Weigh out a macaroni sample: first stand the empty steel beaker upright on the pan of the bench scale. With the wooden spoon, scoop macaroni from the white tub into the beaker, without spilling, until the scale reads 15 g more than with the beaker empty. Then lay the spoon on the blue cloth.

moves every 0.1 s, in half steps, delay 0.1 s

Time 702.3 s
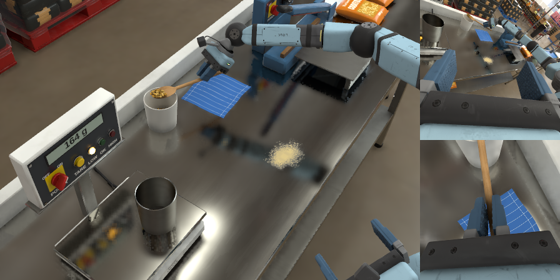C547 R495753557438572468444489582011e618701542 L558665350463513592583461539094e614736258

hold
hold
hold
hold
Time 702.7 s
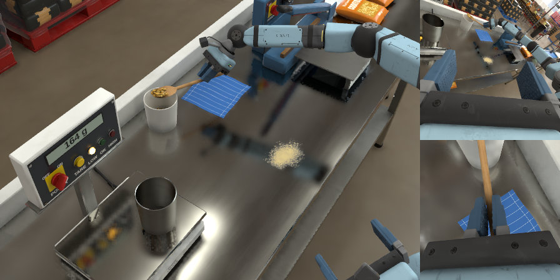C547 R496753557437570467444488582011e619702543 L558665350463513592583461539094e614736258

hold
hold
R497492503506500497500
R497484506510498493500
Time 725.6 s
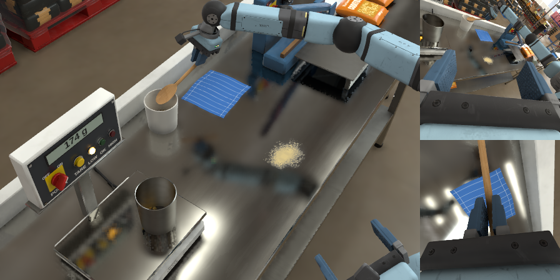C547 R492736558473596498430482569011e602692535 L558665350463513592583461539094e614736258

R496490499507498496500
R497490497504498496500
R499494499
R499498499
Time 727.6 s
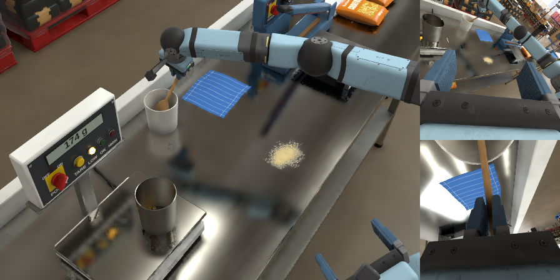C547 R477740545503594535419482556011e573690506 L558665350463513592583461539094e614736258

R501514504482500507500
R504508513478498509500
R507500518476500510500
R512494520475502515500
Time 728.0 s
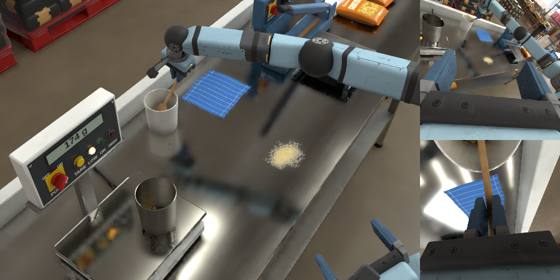C547 R477743547497598522420485558011e574691507 L558665350463513592583461539094e614736258

R519496521472504517500
R524500521471506519500
R526504519471508522500
R524506515471510522500
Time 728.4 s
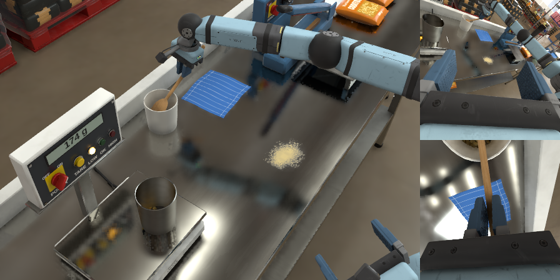C547 R481742551484599502424487564011e582693518 L558665350463513592583461539094e614736258

R524510512469512520500
R524514509469510520500
R527514512471510519500
R530514515471510519500
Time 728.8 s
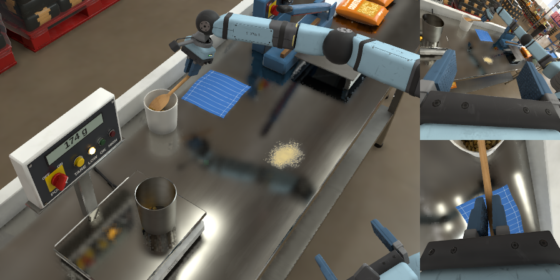C547 R486745553470594484431490571011e595698529 L558665350463513592583461539094e614736258

R529518514474508525500
R526520511478506529500
R520520505481506529500
R516520501482506527500
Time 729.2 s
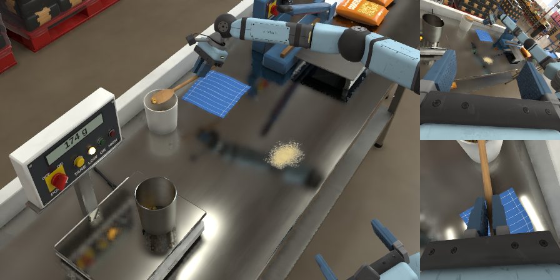C547 R493749556450581468437492578011e608702537 L558665350463513592583461539094e614736258

R511516497486504523500
R507510498492504514500
R504506499496502507500
hold
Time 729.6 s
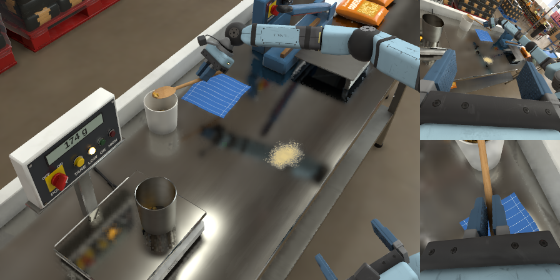C547 R495752556438569463442491581011e617704541 L558665350463513592583461539094e614736258

hold
hold
hold
R500500500
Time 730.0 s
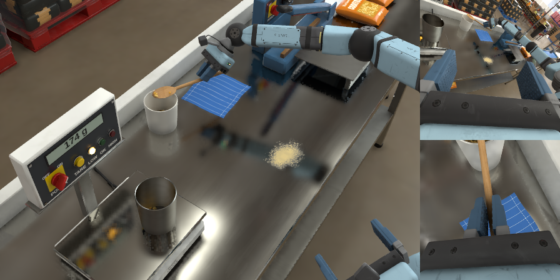C547 R495752556438569463441490580011e617704542 L558665350463513592583461539094e613736258

hold
hold
hold
R500498497
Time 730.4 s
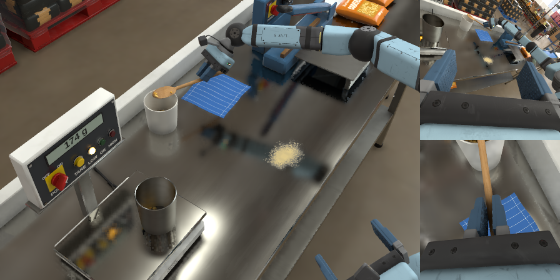C547 R495752556438569463441490580011e617704542 L558665350463513592583461539094e614736258

R503488483499500499500
R504476465497500497500
R506464445496500496500
R506456433494500494500
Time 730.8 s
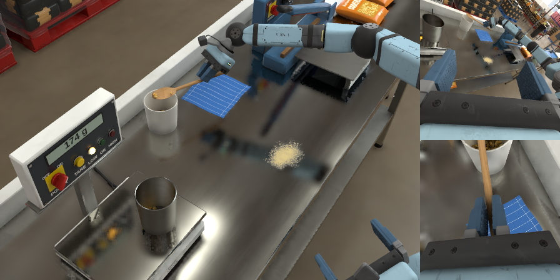C547 R495748551439570462441493581011e619702543 L558665350463513592583461539094e614736258

R507452429494500494500
R507452429494500494500
R507452429493500493500e509472508
R507454426493500493500
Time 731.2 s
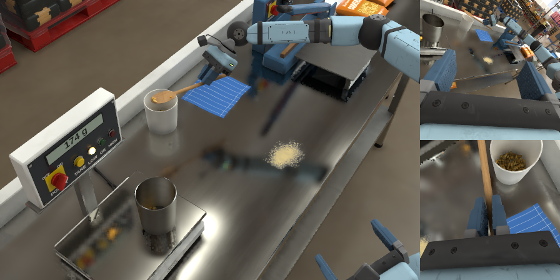C547 R497738535442571460442498581011e623697546 L558665350463513592583461539094e614736258

R507458423496500496500
R508464422496500496500
R508472419496500496500
R508480414497500497500
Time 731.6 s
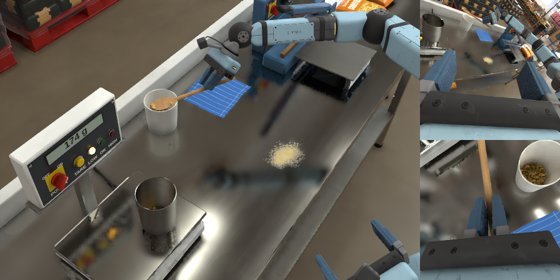C547 R499729518445572457442504581011e624693547 L558665350463513592583461539094e613736258

R508488411
R510494409500500497500
R510498409
R510498409
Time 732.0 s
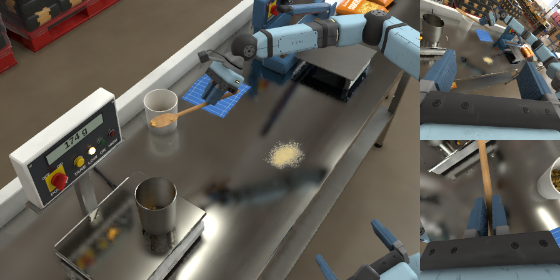C547 R501727498446573458443505582011e622693546 L558665350463513592583461539094e613736258

R511500408501500499500
R510500409
R508498408500502497500
R510500409
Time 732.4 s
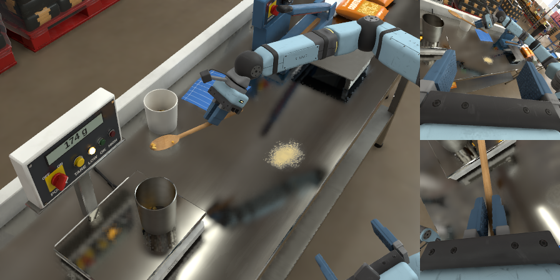C547 R503727478446573458443505582011e617697543 L558665350463513592583461539094e613736258

R510500409
R510498409501500499500e460514475
R508494414506500494500e453514468
R507486423508500489500
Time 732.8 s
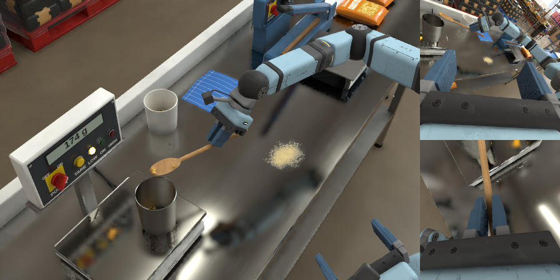C547 R505727458448575460444505583011e609701538 L558665350463513592583461539094e613736258

R503480450512500481500
R500474477514500477500
R498476490512500481500
R500484494510500487500
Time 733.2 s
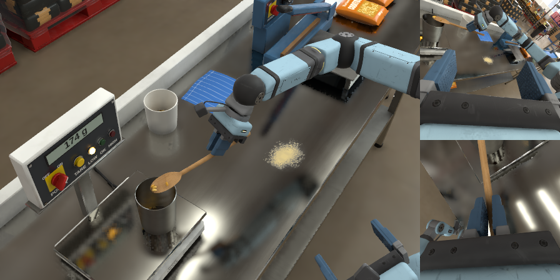C547 R505722448459585467445506583011e598702530 L558665350463513592583461539094e614736258

R500492497
R500496500501500499500
hold
hold
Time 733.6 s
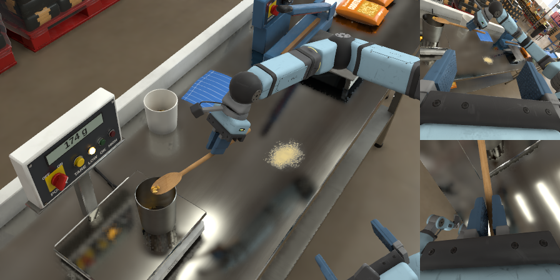C547 R505720448463588470445505583011e595701528 L558665350463513592583461539094e614736258

hold
R497494497504500493500
R493484496508500489500
R490476493511500483500
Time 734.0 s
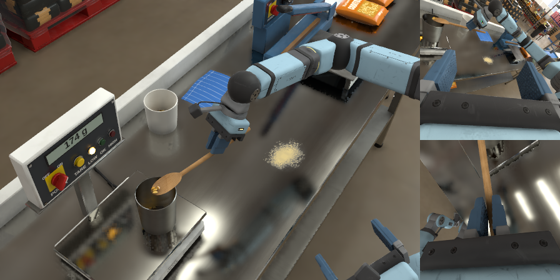C547 R505720448466590472445505583011e593701527 L558665350463513592583461539094e614736258

R489472492515500479500
R490476493512500481500
R491482495508500489500
R494486497508500491500
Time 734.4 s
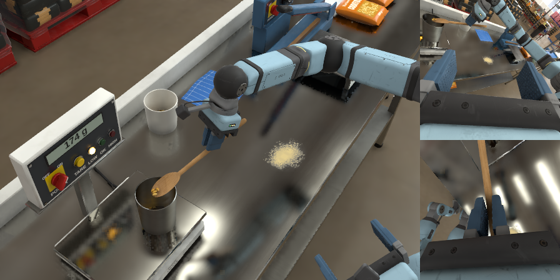C547 R503714446478596480446505584011e585698520 L557665350463513592583461539094e614736258

R494488497507500493500
R496488496504500493500
R496490496505500491500
R494488497505500491500
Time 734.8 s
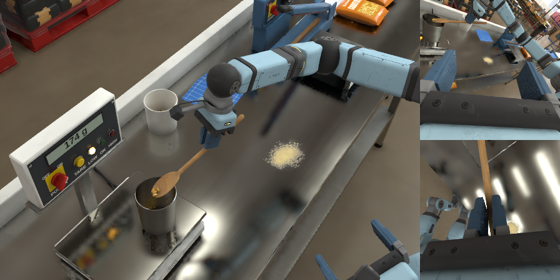C547 R501712445484598485446505584011e581696516 L558665350463513592583461539094e614736258

R494490497504500493500
R497496497
R499498499
hold
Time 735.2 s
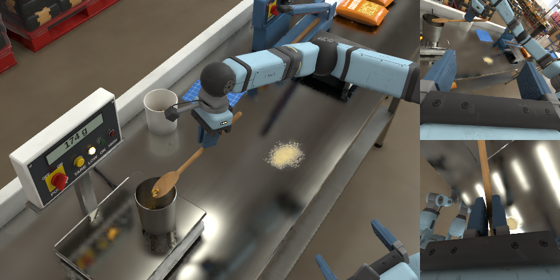C547 R500710445489599487446505584011e578695513 L558665350463513592583461539094e614736258

hold
hold
R500500500496504496500
R500500497490508493500
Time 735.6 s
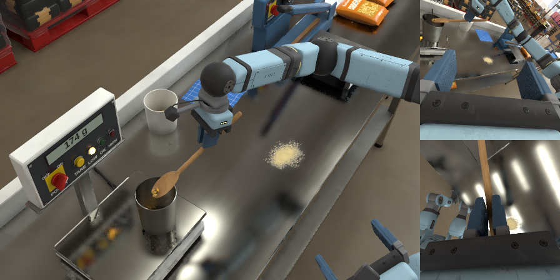C547 R501710445489599487446505584011e578695513 L558665350463513592583461539094e614736258

R499500496489510492500
R499500496487510490500
R499500496486510489500
R501500496486510489500
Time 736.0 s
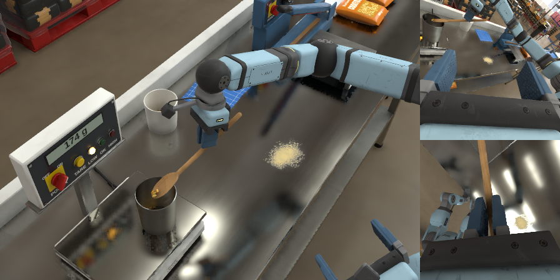C547 R500710444495597478454517587011e578696512 L558665350463513592583461539094e614736258

R501500496487512490500
R499498496487510490500
R499498496487508490500
R500500497490508493500
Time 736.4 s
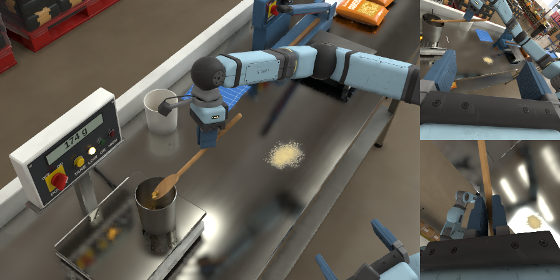C547 R500710443500595469462529588011e578697512 L558665350463513592583461539094e614736258

hold
R500498500499502499500
hold
hold
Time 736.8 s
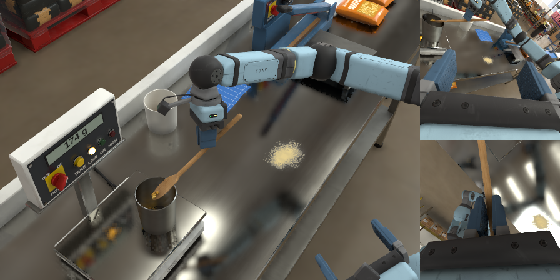C547 R500710443502594465466533588011e578698512 L558665350463513592583461539094e614736258

R499500499497502497500
R499500496493506493500
R499498496490508490500
R497498497491508489500
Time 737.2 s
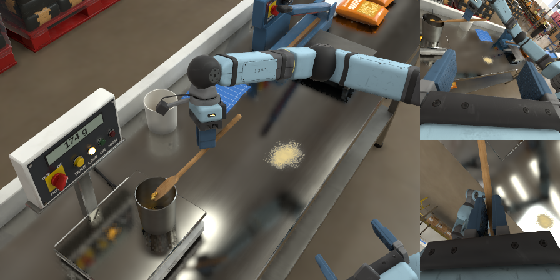C547 R500710442504592462470537588011e578699511 L558665350463513592583461539094e614736258

R497498497493508490500
R499498496494506494500
hold
R499498499499500499500
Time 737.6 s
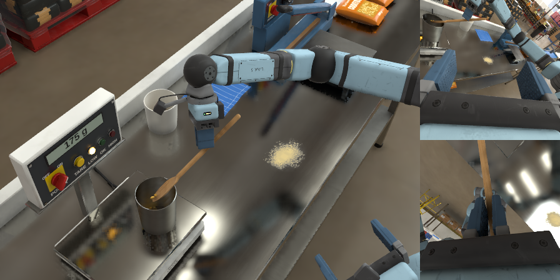C547 R500710442508590457477543587011e578699510 L558665350463513592583461539094e614736258

hold
hold
hold
hold
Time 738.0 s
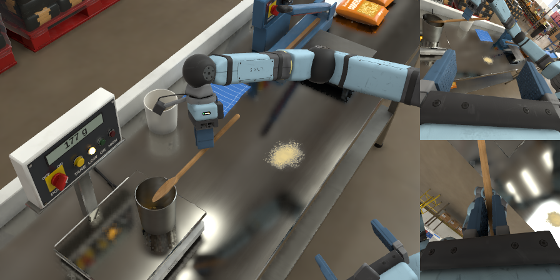C547 R499709441508590457477544587011e577699510 L558665350463513592583461539094e614736258

hold
hold
hold
R501500501
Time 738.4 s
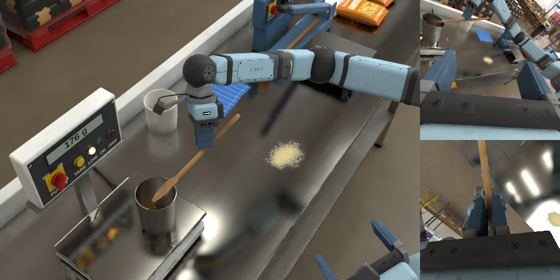C547 R499709441508590457477544587011e577699510 L558665350463513592583461539094e614736258

R503502503502498507500
R506506506503496514500
R510512510506494523500
R512514514508492530500
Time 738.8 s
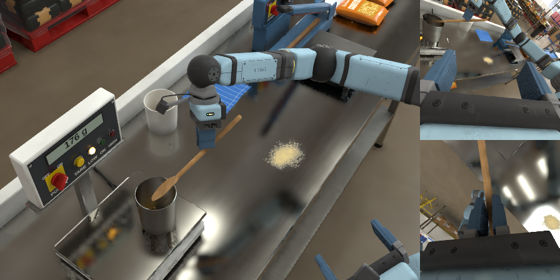C547 R500710442502591459472540587011e579700512 L558665350463513592583461539094e614736258

R512516514508490532500
R512514514508488532500
R513514512508490532500
R512514514509490534500
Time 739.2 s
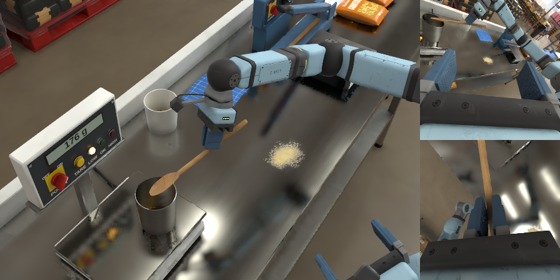C547 R503714445482592464457526586011e586701519 L558665350463513592583461539094e614736258

R513514512509490531500
R512512511508490527500
R509510508506492523500
R504506507505496515500
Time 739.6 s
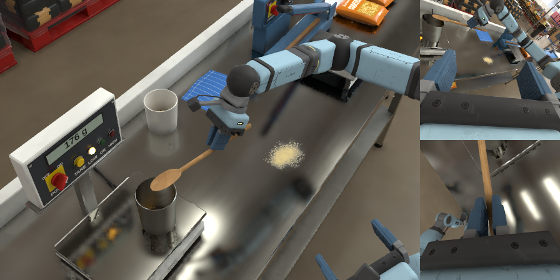C547 R505717448464588468446509584011e593702527 L558665350463513592583461539094e614736258

R503502503502498507500
R500500500
hold
R500500500
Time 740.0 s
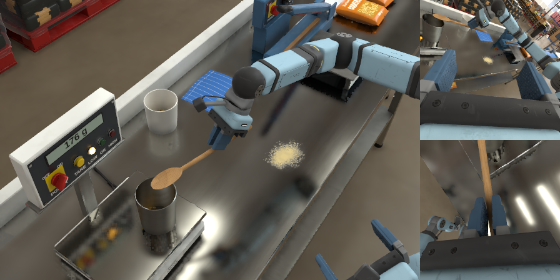C547 R506717448461586468445505583011e596702529 L558665350463513592583461539094e614736258

R501500504
R503506520500504503500
R506512542500508503500
R513518568499510501500
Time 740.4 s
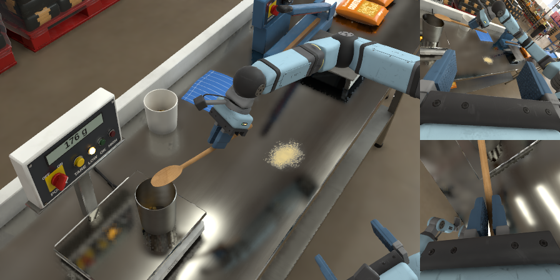C547 R506718451459586469447505584011e597701530 L558665350463513592583461539094e614736258

R516522587497512503500
R517526597499514504500
R516526599499516504500
R516526599499516504500
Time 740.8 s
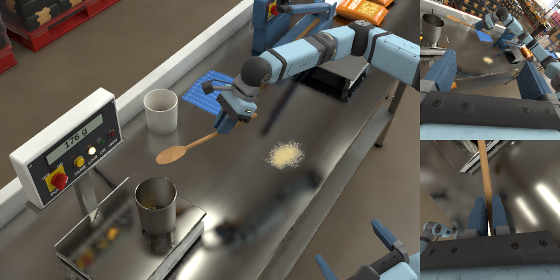C547 R510723471454584473455505589011e610698539 L558665350463513592583461539094e614736258

R517526600499516504500
R517526600500514503500
R517526600500514503500
R517526600499516504500
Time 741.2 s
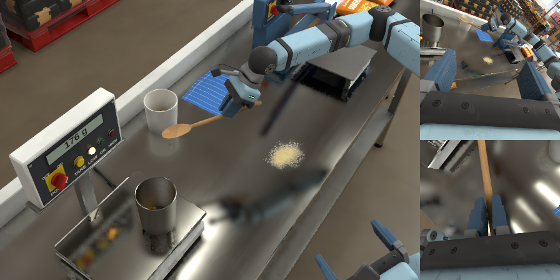C547 R513729493449583477465504594011e625690547 L558665350463513592583461539094e614736258

R517526600499516504500
R517526600499516504500
R517526600499516504500
R517526600500516503500
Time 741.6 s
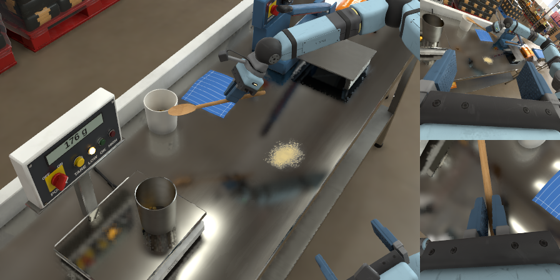C547 R517735515444581483477505597011e636681552 L558665350463513592583461539094e614736258

R519526599500514503500
R517526600500514506500
R517528600499516504500
R519532599499516504500
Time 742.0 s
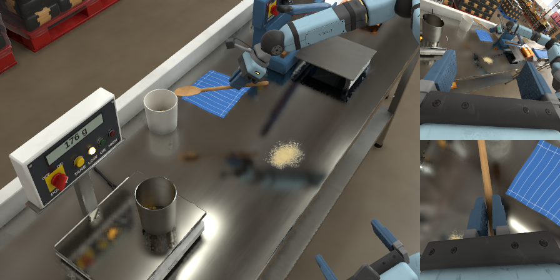C547 R521741537440579489488505599011e643674553 L558665350463513592583461539094e614736258

R517540594500514503500
R517552589500512503500
R516562582500512503500
R513572573500512503500
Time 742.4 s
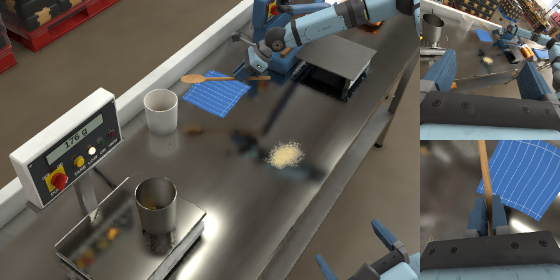C547 R525751558437577495498505600011e645672553 L558665350463513592583461539094e614736258

R511578563500510503500
R509576554501506501500
R508570544501504501500
R506562525501504501500
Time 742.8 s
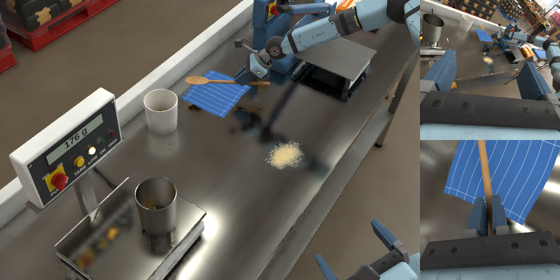C547 R527768571436576499504505600011e641678553 L558665350463513592583461539094e614736258

R503552508
R501540501
R500524500500500500525
R500512497
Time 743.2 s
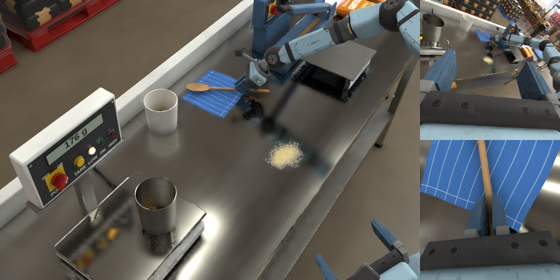C547 R528778573435576500505505600011e637685552 L558665350463513592583461539094e614736258

hold
hold
hold
hold
R499480501
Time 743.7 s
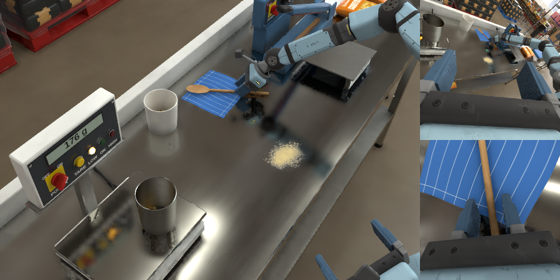C547 R528779573435576500505505600036e636686551 L558665350463513592583461539094e614736258

R500458500500500500508
R508434491
R517420483500500500515
R529418473e548436508
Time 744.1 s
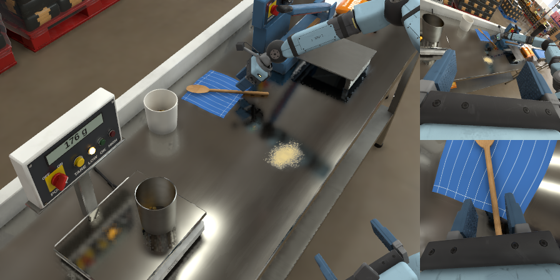C547 R529768572435576500506505600051e640680552 L557665350463513592583461539094e614736258

R538422464500500500507
R539428462
R538436464
R528450471
